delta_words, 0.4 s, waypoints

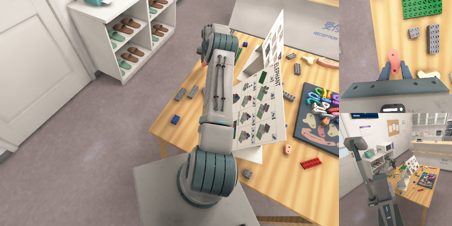R 227 719 828, 11 98 17, 86 0 -51, 28. Base. Head -16 58. Camera 788, 0 85 53, 100 0 0

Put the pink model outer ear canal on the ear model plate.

R right 46 up 74 near 37 cw 30 close 11 B500500500
